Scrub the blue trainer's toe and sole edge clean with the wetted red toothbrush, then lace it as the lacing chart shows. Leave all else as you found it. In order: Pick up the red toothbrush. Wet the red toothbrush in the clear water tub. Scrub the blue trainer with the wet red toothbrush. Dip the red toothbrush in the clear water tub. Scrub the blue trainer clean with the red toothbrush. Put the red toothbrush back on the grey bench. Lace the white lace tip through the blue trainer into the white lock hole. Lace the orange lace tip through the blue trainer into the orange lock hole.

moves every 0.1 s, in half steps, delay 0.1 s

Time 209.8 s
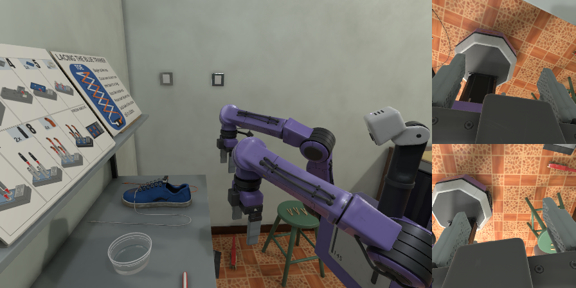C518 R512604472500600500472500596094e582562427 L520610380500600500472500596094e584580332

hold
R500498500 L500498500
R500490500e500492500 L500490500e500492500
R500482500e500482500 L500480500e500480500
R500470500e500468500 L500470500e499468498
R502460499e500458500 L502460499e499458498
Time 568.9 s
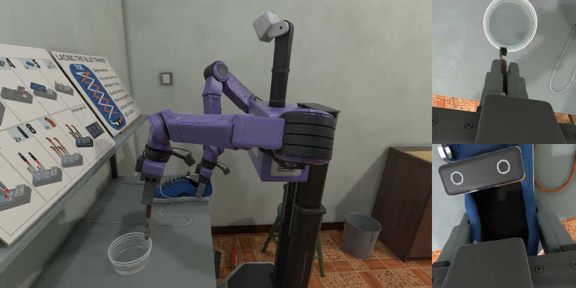C518 R482640482472596500502500600073e498511517 L451595387475597496492502600009e535532347

R498500501500490500500 L442566495e447510518
L465566496
R502504499 L482566498
R500506497 L492564496
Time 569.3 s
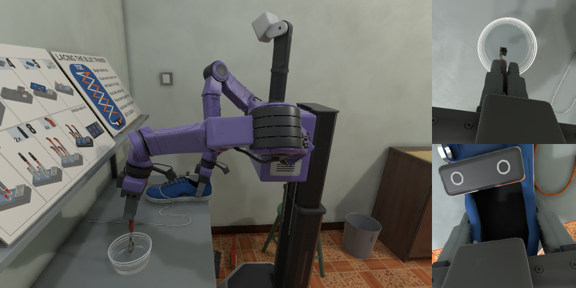C518 R482640482472596499498500600073e498511518 L439606386475597496492502600009e525532351

R500508497 L499544488
L501524484
L500508503
L496504525
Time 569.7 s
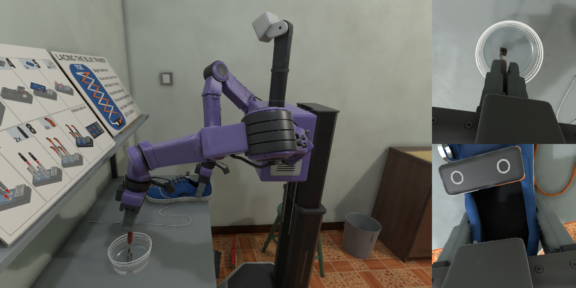C518 R482640482472596499498500600073e498511518 L439615385475597496492502600009e523534351

L496502522
L498496501
L501470487e516502491
L501442487e521494492
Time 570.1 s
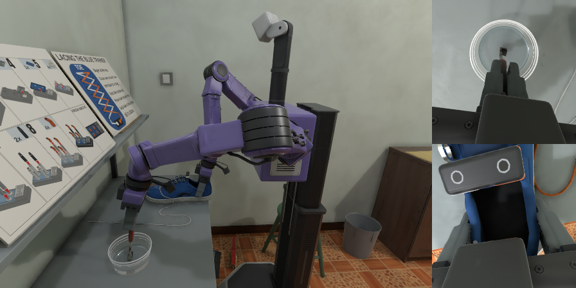C518 R482640482472596499498500600073e498511517 L438615388475597496492502600009e522533352

L500416497e522484496
L505404506e521474502
L514400537500498497500e514460512
L526404570504496495500e504452522
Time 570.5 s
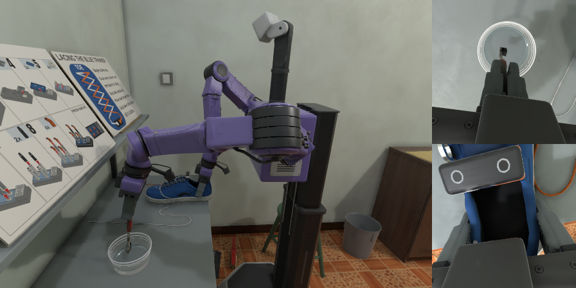C518 R482640482472596499498500600073e498511518 L439603386474597496492502600009e526531351

L534428599506496491500
L540460614507496490500
L543500622509494489500
L545528625511494487500e463470544
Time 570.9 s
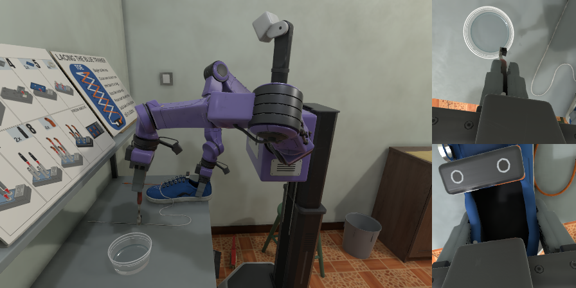C518 R482640482472596499498500600073e498511517 L444589400477597498490500599009e525523356

L547546627512492486500e455478547
L548554628512494486500e449484552
L549556630512494486500e446484558
L550556631511494487500e442488564
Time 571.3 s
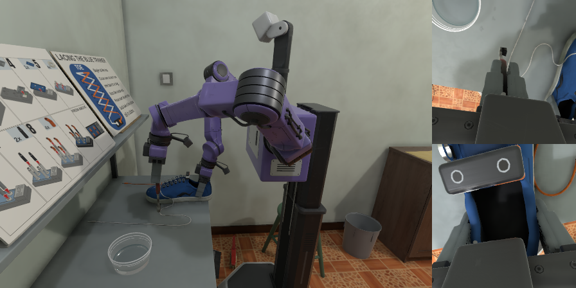C518 R482640482472596499498500600073e498511518 L452595422484599502486495599009e518518364

L550556631510494490500e442488574
L549552627509496491500e444492577
L535536590
L521520549505498497500
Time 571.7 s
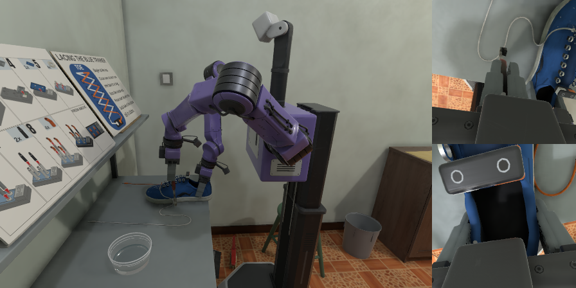C518 R482640482472596499498500600073e498511518 L460604444490599507482491598009e509515376

hold
hold
hold
hold
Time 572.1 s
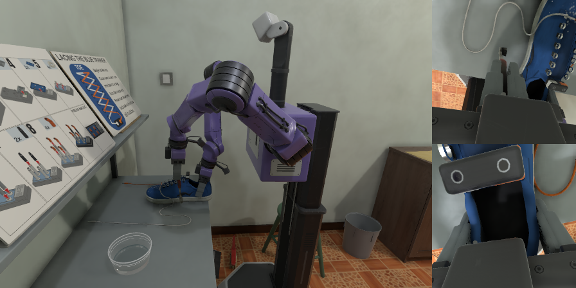C518 R482640482472596499498500600073e498511518 L463606450492599509481490598009e506515380

L499502498
hold
L498502497
L498502497
